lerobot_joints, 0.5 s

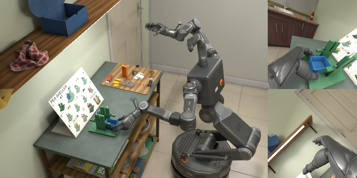R joints 144 23 -79 113 -145 72 -15, 464 84 469, 50 86 6, 82 -49 28, 96, tips 15 -12 123, 21 106 124, 4 106 125, -13 107 122, -28 104 102. L joints 94 114 -86 120 -153 62 -30, 401 662 50, 81 20 -56, 24 -97 -1, 61, tips 15 -8 124, 24 -85 125, 6 -85 125, -10 -40 63, -21 -40 58. Torso joints 142. Base. Camera -492 1777 1382, 44 -67 -59, -85 -53 -3
{"right_j1.pos": 143.7, "right_j2.pos": 23.1, "right_j3.pos": -78.6, "right_j4.pos": 113.0, "right_j5.pos": -145.0, "right_j6.pos": 72.2, "right_j7.pos": -15.2, "right_grip.pos": 100, "right_thumb_x.pos": 14.9, "right_thumb_y.pos": -12.0, "right_thumb_z.pos": 123.1, "right_index_x.pos": 21.1, "right_index_y.pos": 105.6, "right_index_z.pos": 124.2, "right_middle_x.pos": 3.9, "right_middle_y.pos": 106.3, "right_middle_z.pos": 125.3, "right_ring_x.pos": -12.6, "right_ring_y.pos": 106.7, "right_ring_z.pos": 121.6, "right_little_x.pos": -28.1, "right_little_y.pos": 104.3, "right_little_z.pos": 102.2, "left_j1.pos": 93.8, "left_j2.pos": 114.5, "left_j3.pos": -86.1, "left_j4.pos": 120.5, "left_j5.pos": -152.9, "left_j6.pos": 62.4, "left_j7.pos": -29.5, "left_grip.pos": 64, "left_thumb_x.pos": 14.8, "left_thumb_y.pos": -8.3, "left_thumb_z.pos": 124.4, "left_index_x.pos": 23.9, "left_index_y.pos": -84.7, "left_index_z.pos": 125.4, "left_middle_x.pos": 6.1, "left_middle_y.pos": -84.7, "left_middle_z.pos": 125.3, "left_ring_x.pos": -9.8, "left_ring_y.pos": -40.2, "left_ring_z.pos": 62.8, "left_little_x.pos": -21.4, "left_little_y.pos": -39.6, "left_little_z.pos": 57.8, "t1.pos": 142.1, "forward.pos": 0.0, "left.pos": 0.0, "turn_left.pos": 0.0}

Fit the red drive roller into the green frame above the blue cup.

{"right_j1.pos": 143.8, "right_j2.pos": 23.1, "right_j3.pos": -78.5, "right_j4.pos": 113.0, "right_j5.pos": -144.9, "right_j6.pos": 72.3, "right_j7.pos": -15.2, "right_grip.pos": 100, "right_thumb_x.pos": 14.9, "right_thumb_y.pos": -12.0, "right_thumb_z.pos": 123.1, "right_index_x.pos": 21.1, "right_index_y.pos": 105.6, "right_index_z.pos": 124.3, "right_middle_x.pos": 3.9, "right_middle_y.pos": 106.3, "right_middle_z.pos": 125.3, "right_ring_x.pos": -12.6, "right_ring_y.pos": 106.7, "right_ring_z.pos": 121.6, "right_little_x.pos": -28.2, "right_little_y.pos": 104.3, "right_little_z.pos": 102.2, "left_j1.pos": 95.6, "left_j2.pos": 119.2, "left_j3.pos": -76.7, "left_j4.pos": 122.9, "left_j5.pos": -141.9, "left_j6.pos": 62.3, "left_j7.pos": -43.6, "left_grip.pos": 64, "left_thumb_x.pos": 14.9, "left_thumb_y.pos": -8.1, "left_thumb_z.pos": 124.3, "left_index_x.pos": 23.8, "left_index_y.pos": -84.9, "left_index_z.pos": 125.4, "left_middle_x.pos": 6.0, "left_middle_y.pos": -84.9, "left_middle_z.pos": 125.3, "left_ring_x.pos": -9.8, "left_ring_y.pos": -40.0, "left_ring_z.pos": 65.9, "left_little_x.pos": -21.3, "left_little_y.pos": -39.5, "left_little_z.pos": 59.5, "t1.pos": 141.7, "forward.pos": 0.0, "left.pos": 0.0, "turn_left.pos": 0.0}
